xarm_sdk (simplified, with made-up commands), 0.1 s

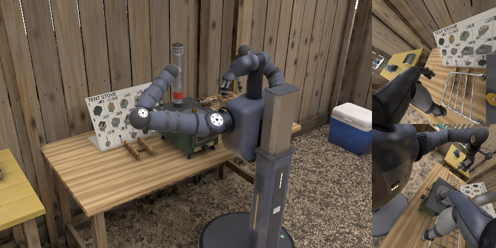R 286 -82 1037, -9 -5 -99, 0 100 -5, 91, tips 15 -6 124, 23 100 125, 6 100 125, -10 41 65, -21 39 59. L 398 345 1022, 0 0 -100, -71 -71 0, 88, tips 15 5 124, 24 -98 126, 6 -98 126, -10 -40 66, -22 -39 60. Base. Camera -1136 1202 1836, 73 -51 -46, -57 -82 1
right.set_servo_cartesian([286.5, -81.6, 1036.8, -177.0, -5.2, 179.5])
right.set_gripper_position(804)
right.move_thumb(15.2, -6.1, 124.3)
right.move_index(23.4, 99.6, 125.2)
right.move_middle(6.4, 99.8, 124.8)
right.move_ring(-10.2, 41.2, 65.2)
right.move_little(-21.4, 38.5, 59.2)
left.set_servo_cartesian([398.3, 345.4, 1022.1, -180.0, 0.0, -44.9])
left.set_gripper_position(776)
left.move_thumb(15.1, 4.6, 124.3)
left.move_index(23.6, -98.1, 125.5)
left.move_middle(6.3, -97.9, 125.6)
left.move_ring(-10.0, -40.3, 65.9)
left.move_little(-21.7, -38.7, 59.8)
base.move(0.0, 0.0, 0.0)

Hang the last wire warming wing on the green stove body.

right.set_servo_cartesian([279.1, -79.1, 1041.0, -177.2, -5.5, 179.6])
right.set_gripper_position(805)
right.move_thumb(15.2, -6.0, 124.3)
right.move_index(23.4, 99.7, 125.2)
right.move_middle(6.4, 99.7, 124.7)
right.move_ring(-10.3, 40.7, 65.3)
right.move_little(-20.9, 38.7, 59.1)
left.set_servo_cartesian([398.5, 345.1, 1022.3, -180.0, 0.0, -45.0])
left.move_thumb(15.2, 4.6, 124.8)
left.move_index(23.5, -98.2, 125.5)
left.move_middle(6.3, -98.1, 125.6)
left.move_ring(-10.0, -40.7, 65.3)
left.move_little(-21.3, -38.9, 59.4)
